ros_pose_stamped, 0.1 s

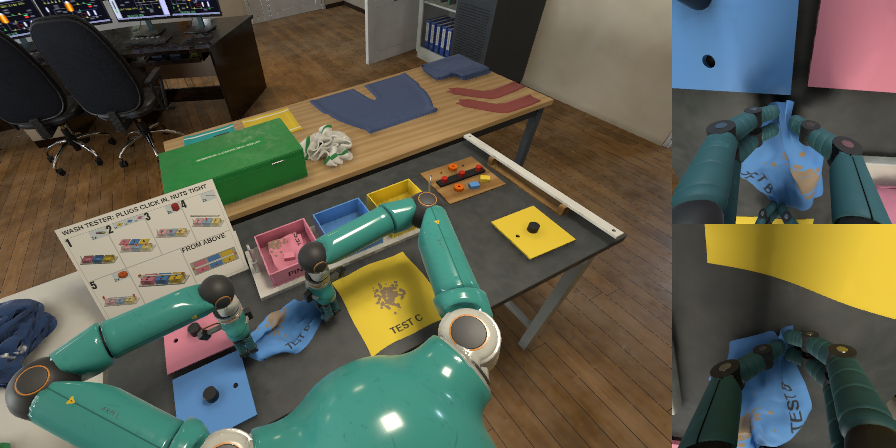R 400 -42 16, -1 1 -100, -95 -32 0, 0, tips 0 -7 143, 12 8 145, -12 8 145. L 398 173 36, 0 0 -100, 100 1 0, 10, tips 0 14 145, 12 -13 146, -12 -13 146. Base. Camera -85 67 850, 66 -24 -71, -42 -90 -9
right_pose: {position: {x: 0.3998, y: -0.0420, z: 0.0158}, orientation: {x: -0.812, y: 0.583, z: 0.005, w: 0.001}}
right_gripper: {position: 0.0000}
right_thumb: {thumb_x: 0.0000, thumb_y: -0.0075, thumb_z: 0.1434}
right_index: {index_x: 0.0115, index_y: 0.0078, index_z: 0.1450}
right_middle: {middle_x: -0.0115, middle_y: 0.0078, middle_z: 0.1452}
left_pose: {position: {x: 0.3980, y: 0.1729, z: 0.0357}, orientation: {x: -0.703, y: -0.711, z: 0.001, w: 0.001}}
left_gripper: {position: 0.0098}
left_thumb: {thumb_x: 0.0000, thumb_y: 0.0139, thumb_z: 0.1449}
left_index: {index_x: 0.0115, index_y: -0.0129, index_z: 0.1461}
left_middle: {middle_x: -0.0115, middle_y: -0.0131, middle_z: 0.1461}
base: {forward: 0.0000, left: 0.0000, turn_left: 0.000}

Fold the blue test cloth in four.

right_pose: {position: {x: 0.3999, y: -0.0424, z: 0.0144}, orientation: {x: -0.812, y: 0.583, z: 0.005, w: 0.001}}
right_thumb: {thumb_x: 0.0000, thumb_y: -0.0025, thumb_z: 0.1408}
right_index: {index_x: 0.0115, index_y: 0.0028, index_z: 0.1430}
right_middle: {middle_x: -0.0115, middle_y: 0.0029, middle_z: 0.1431}
left_pose: {position: {x: 0.3982, y: 0.1729, z: 0.0357}, orientation: {x: -0.703, y: -0.711, z: 0.001, w: 0.001}}
left_gripper: {position: 0.0178}
left_thumb: {thumb_x: 0.0000, thumb_y: 0.0198, thumb_z: 0.1453}
left_index: {index_x: 0.0115, index_y: -0.0184, index_z: 0.1463}
left_middle: {middle_x: -0.0115, middle_y: -0.0186, middle_z: 0.1463}
